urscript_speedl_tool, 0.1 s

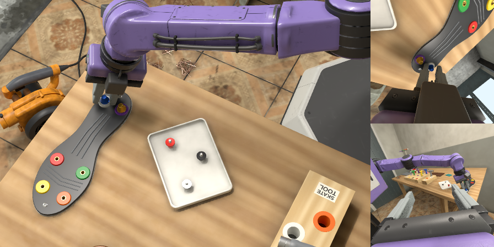R -18 762 903, 20 7 -98, -98 0 -20, 94. L -176 946 591, -33 94 0, -94 -33 -8, 20. Camera 1738, -3 87 49, 100 3 0

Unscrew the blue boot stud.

speedl(in_tool([0.000, 0.000, 0.000, 0.00, 0.00, 0.00]), a=5) # right
rq_move(0) # right
speedl(in_tool([0.000, 0.000, 0.000, -0.02, -0.01, 2.09]), a=5) # left
rq_move(201) # left
